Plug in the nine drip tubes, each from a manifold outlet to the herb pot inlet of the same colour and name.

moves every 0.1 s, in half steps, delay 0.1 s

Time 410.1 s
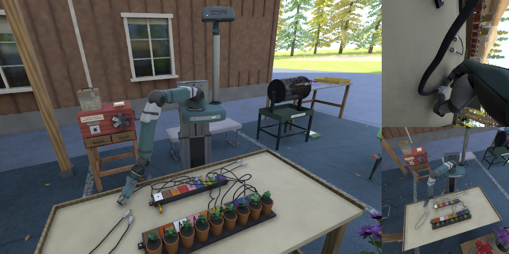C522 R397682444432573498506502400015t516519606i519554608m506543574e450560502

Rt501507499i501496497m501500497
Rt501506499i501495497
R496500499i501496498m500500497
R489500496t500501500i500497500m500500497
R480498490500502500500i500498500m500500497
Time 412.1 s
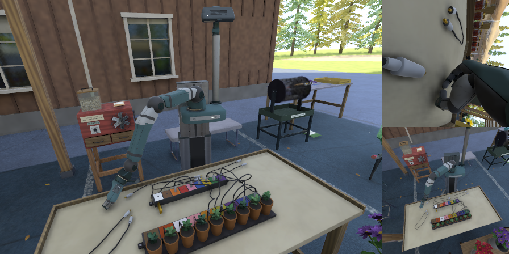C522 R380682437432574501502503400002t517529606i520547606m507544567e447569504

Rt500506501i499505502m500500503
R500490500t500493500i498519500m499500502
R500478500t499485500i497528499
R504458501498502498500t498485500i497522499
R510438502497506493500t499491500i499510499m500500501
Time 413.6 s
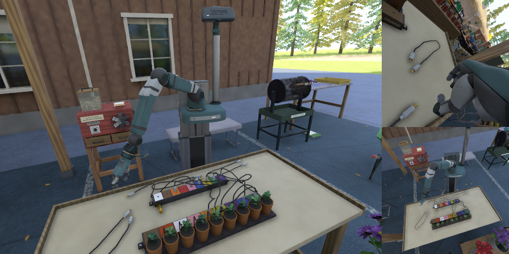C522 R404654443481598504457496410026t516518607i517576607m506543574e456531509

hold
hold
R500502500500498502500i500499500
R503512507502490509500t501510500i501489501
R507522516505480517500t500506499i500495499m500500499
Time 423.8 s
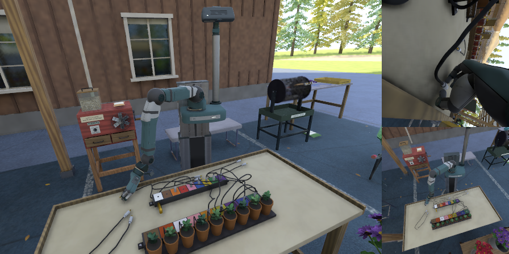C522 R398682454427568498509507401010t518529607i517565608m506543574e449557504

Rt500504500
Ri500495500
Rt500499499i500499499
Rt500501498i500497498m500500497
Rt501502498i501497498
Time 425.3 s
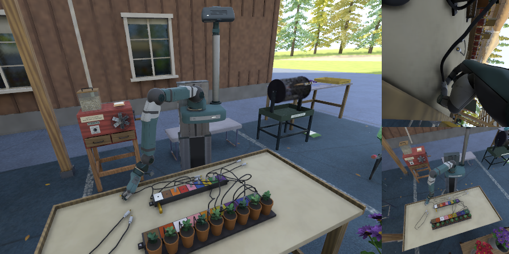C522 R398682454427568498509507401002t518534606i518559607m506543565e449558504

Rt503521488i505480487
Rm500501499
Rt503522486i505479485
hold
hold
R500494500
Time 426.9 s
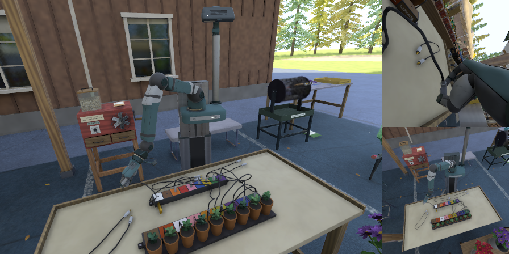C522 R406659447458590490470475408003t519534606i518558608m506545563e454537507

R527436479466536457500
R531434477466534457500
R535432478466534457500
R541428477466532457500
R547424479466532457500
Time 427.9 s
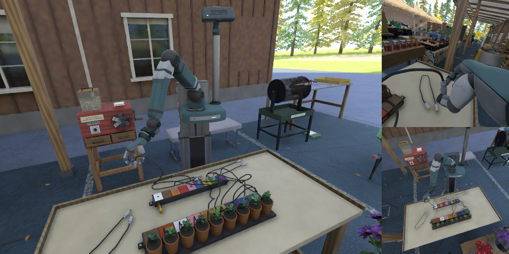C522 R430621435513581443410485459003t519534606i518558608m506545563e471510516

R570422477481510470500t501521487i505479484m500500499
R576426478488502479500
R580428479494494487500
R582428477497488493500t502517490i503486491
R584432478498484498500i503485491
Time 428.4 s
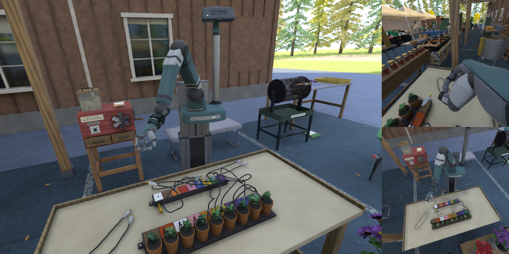C522 R449600429526570433407500463000t518540603i520551604m506545562e483498525

R584434478500484500500t500499503i500499503m500498512
R581434479500484500500t500502502
R571444481500486500500t500504498i500497499m500499509
R543468488t502514491i502488492m500501500
R515490495500496500500t503520485i504482486m500500497
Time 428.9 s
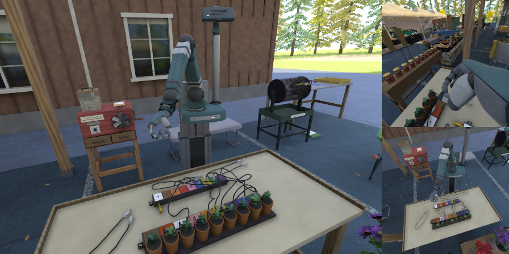C522 R469584424535570437412500452000t517541606i519551607m507543573e493491535

R502500498t502516490i503486491m500500497
Rt502511493i502491494m500500497
R500500500t501507495i501494496
R500508498501496504500t501502500i501499501
R499520494502492511500t499487509i498516511m500500502
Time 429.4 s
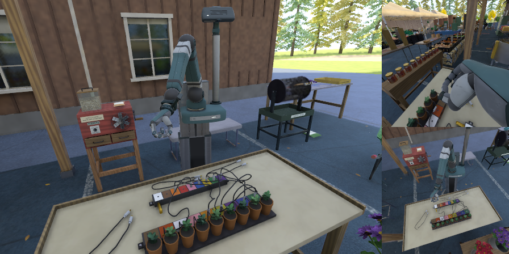C522 R469584424535570437413500451000t517541606i519551607m507543569e494491535

R503542486506484522500t497469514i496535515m500501504
R506562481508476532500t497466513i496534511m500500505
R507582475510468543500t498474507i498525505
R508592471511464549500i499510501
R510598469512462551500
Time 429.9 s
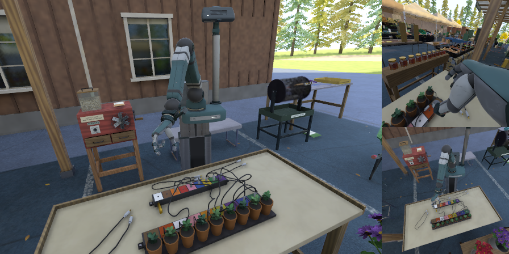C522 R470600420526582449427482434044t515507621i516588622m507543574e492496526

R510598469512462551500
R510598471512460553500i500499500
R510598471510460553500
R512600472510460553500t500501500
R512600472508462553500
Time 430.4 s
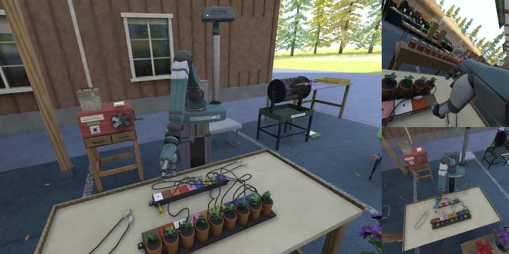C522 R471626412499593463469465412047t515504621i515589623m507543574e489512507

R512598472507466548500
R512598472506470542500
R512592470504478529500
R510586467503486517500
R508578469500492508500
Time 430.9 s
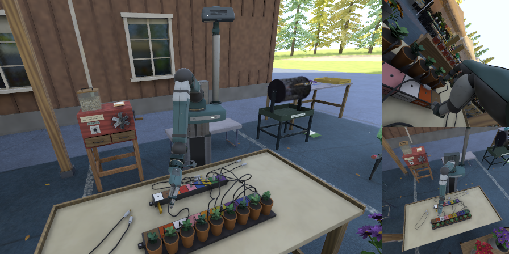C522 R473651405475590465506466406046t515505621i515589623m507543574e489533492

R504568470
R499554473
R496542477500500500500
R495530483
R496520489
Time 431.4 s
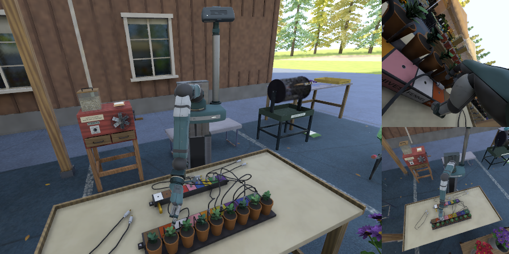C522 R473666397473590465509466406046t515505621i515589623m507543574e489550486

R499510494
hold
hold
hold
R497508495
R494518491
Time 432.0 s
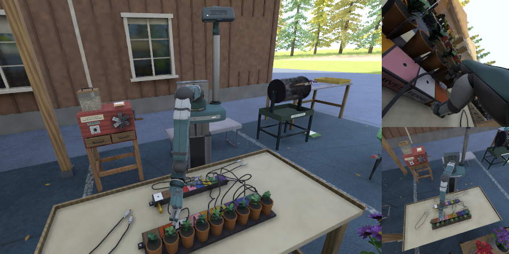C522 R473668396473590465509466406046t515505621i515589623m507543574e489553486

R492524488
R494522491500502500500
R495518495
R496514499
R495508503500500502500
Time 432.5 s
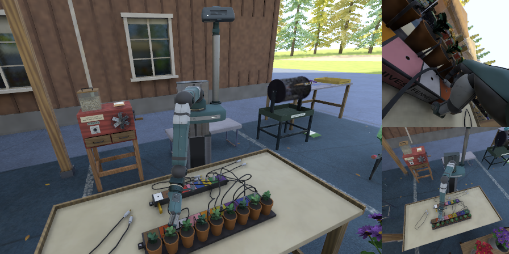C522 R471674394473590465508466406046t515505621i515589623m507543574e488559485

R493502505501498504500
R488498510505496507500
R485496513510494512500
R481494515515492515500
R480492517517490516500
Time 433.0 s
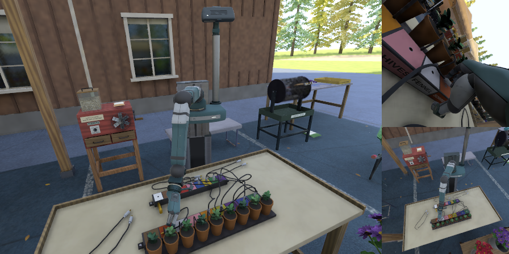C522 R468674396468590469514472405046t515505621i515589623m507543574e487559485

R481494515515490515500
R486494511514490513500
hold
R498498502504498503500
hold
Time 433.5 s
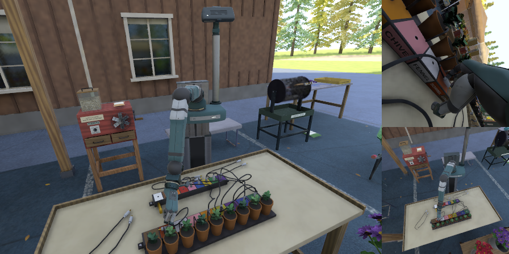C522 R465673399461589476523484404046t515505621i515589623m507543574e486555486

hold
R496500499503496505500t499501499i500497496
R492500498504492509500t501508493i501488485
R490500498506490511500t502513485
R491502496506490511500i501490490
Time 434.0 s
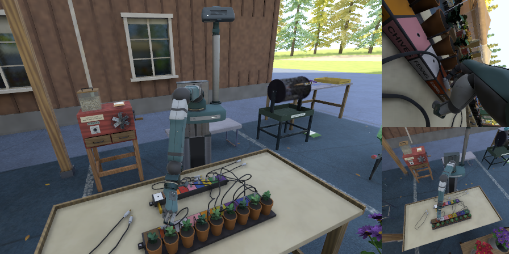C522 R464672399458588477527488405037t515510618i516580614m507543574e485555486

R491504496506490511500t501509491i501491497
R491506494506490511500t500507497i501489499
R491508494508490512500t500505499i500498499
R491506492506490511500i500498498m500500499
R493502493503494507500t500503499i500499499m500500498
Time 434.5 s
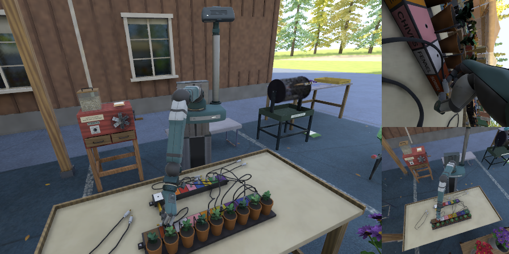C522 R461674398451584478537497407018t517523606i517569607m507543574e485557486

R497502495502498502500t500503499i500496499m500500497
R501500496t500502500i500497501m500500501
R501500496t501502501i500500501
R501500496t501509498i501492497m500500501
R499500496t502517493i503484492m500500497
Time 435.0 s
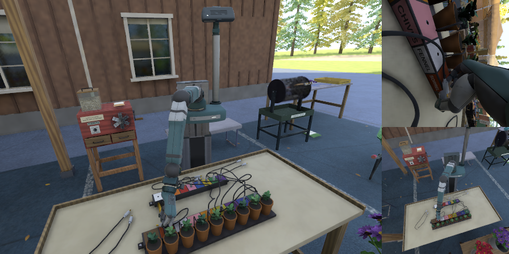C522 R460674396450583478538498408013t517527606i517566607m507543573e485558486

R499498494t500501500i500498500m499500500
Rt500495502i499506504m499500502
R501500496t500494502i499507504m500500502
R501500496m500500501
Rt500499501i500501500
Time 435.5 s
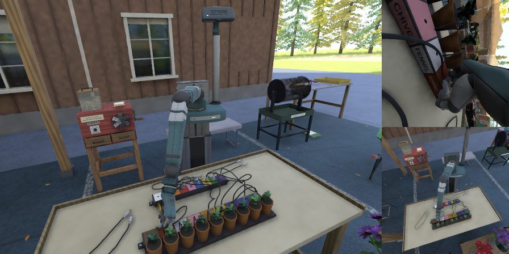C522 R460674395450584478538498408011t518529606i518566608m506543574e485559486

hold
hold
R496500497493506497500t500505500i500495500
R493502495485510493500
R493502495487508493500i500495500
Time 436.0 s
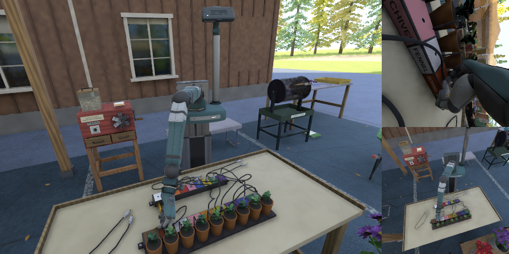C522 R460674395451584476536495407009t518530607i518564608m506543574e485559486

R496502497t500502500i501495500
R498502500
Rt500498499i500499499
Rt500500498i500498498m500500498
Rt501503497i501496497m500500497
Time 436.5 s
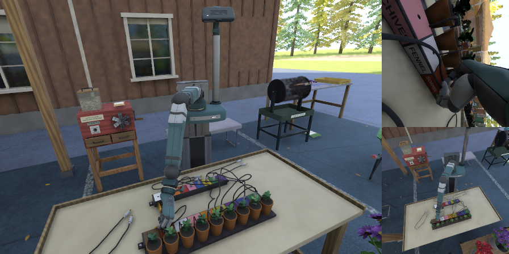C522 R459674394452584474533490406005t518532606i518560608m506543574e484561486

Rm500500497
Rt501504499i501495499m500500497
R500500500500500500500t500502500i500497500m500500497
Rt500505498i501494498m500500497
Rt500509496i501491496m500500497
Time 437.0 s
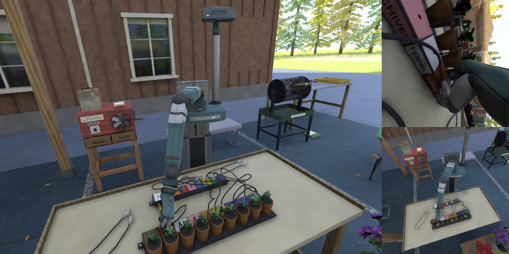C522 R459674394452584474533490406003t518533606i519558607m506543569e484561486

R500492502500502498500t501510495i502490495m500500497
R500480502499504496500t501509495i502491495m500500497
R498466508494512487500m500500497
R501458516488522475500t501508496m500501498
R501460525485532462500m500501498
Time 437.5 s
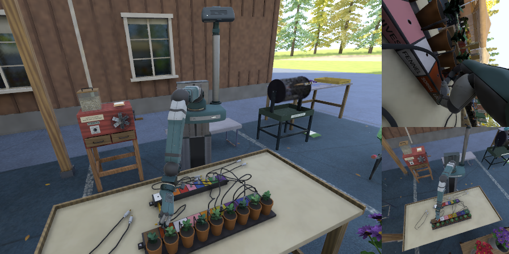C522 R459670395456586475527486405002t518534606i520558607m506543564e484557486

R500468531482538454500
R502474533481542450500
R504476533479542449500
R508478532477540449500
R512480531478538447500
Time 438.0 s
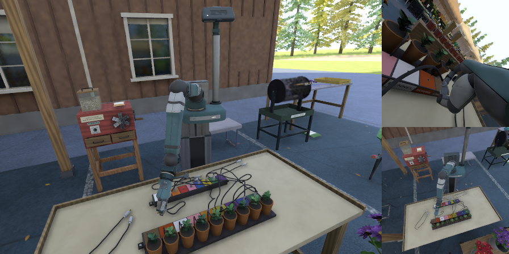C522 R461662403485594469483467407002t518534606i520558607m506544563e482546489

R517484530478538447500
R517486528478536447500
R521490529478534445500
R523490529478534445500
R533490529476530444500
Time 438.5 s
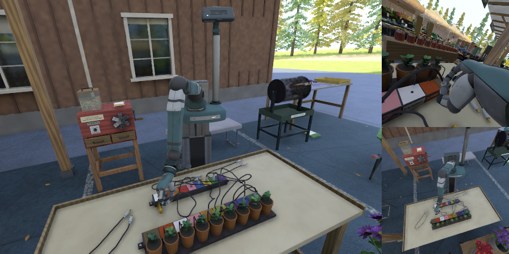C522 R467658410517585450439470427002t518534606i520558607m506544563e482541490

R547492530477526442500
R567500521480518447500
R584508508484510454500
R587520484490500469500
R579532460495492483500
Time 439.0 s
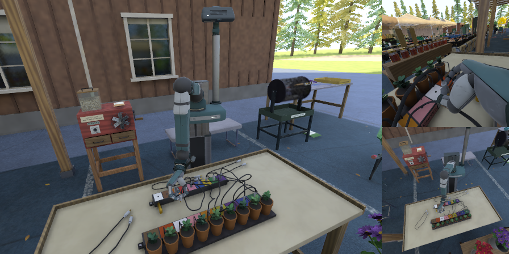C522 R484657414541562433418492443002t518534606i520558607m506544563e488543489

R564540445497490493500
R548544444500492498500t501510495i500490494m500501500
R531536457500494500500t502512494i501488493
R518524471500496500500t502514492i502486492
R507512485t502515491i503485491
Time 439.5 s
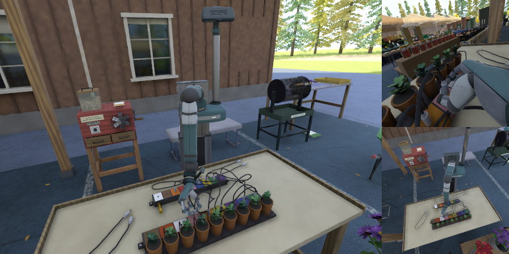C522 R497666402548558435422495438003t518534606i518558607m506545563e496555484

R503504494t501511494i502489494m500500499
Rt501508496i501492495
hold
R498500500
R498504500i500492495
